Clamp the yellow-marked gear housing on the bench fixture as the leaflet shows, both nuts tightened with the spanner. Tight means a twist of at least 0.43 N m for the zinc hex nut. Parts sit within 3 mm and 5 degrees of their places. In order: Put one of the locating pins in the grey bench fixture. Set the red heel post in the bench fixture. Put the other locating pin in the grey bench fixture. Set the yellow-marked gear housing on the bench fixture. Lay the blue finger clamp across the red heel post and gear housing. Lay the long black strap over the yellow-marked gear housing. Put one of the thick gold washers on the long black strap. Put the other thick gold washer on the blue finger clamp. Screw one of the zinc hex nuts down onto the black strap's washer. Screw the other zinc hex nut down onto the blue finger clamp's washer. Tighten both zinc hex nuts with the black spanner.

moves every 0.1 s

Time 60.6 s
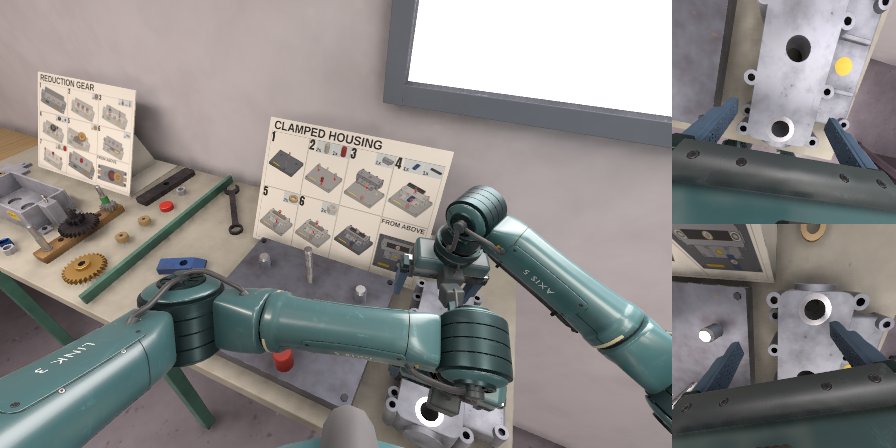C542 R545625342493599511599508485110e595588279 L537625302508597525593502464110e459579300 E502541

R517499495489514497500e502492506
R516499495489513498500e505488507
R513499496491510498500e505489506
R509499497494507498500e504492504
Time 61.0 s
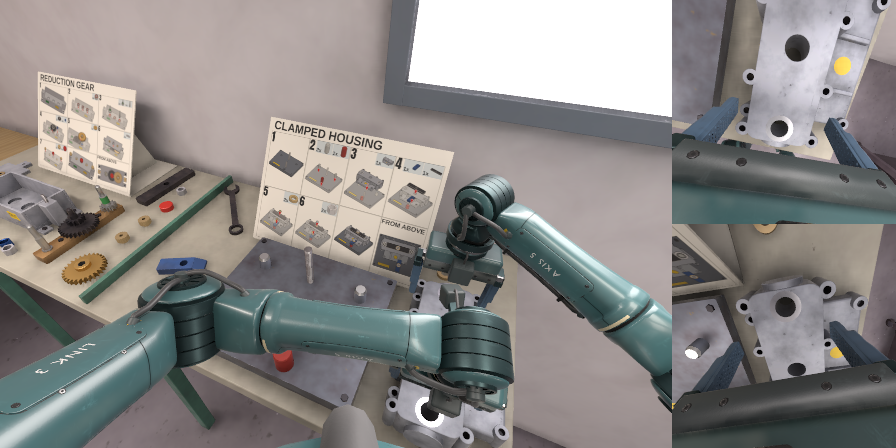C542 R552624340497600497594502467110e596585282 L537625302508597525593501464110e459579300 E502541

R505500498497504499500
hold
hold
hold
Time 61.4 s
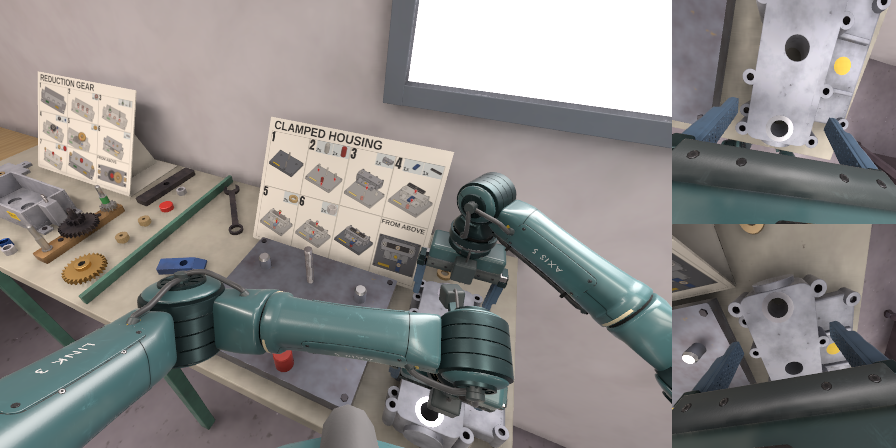C542 R553624339498600494593500463110e597583282 L537625302508597525593501464110e459579300 E502541

R499510498 L501509504500500499500
R498519497 L503517506499500499500
R498522496499500500500 L503520506
R498519497 L502518504
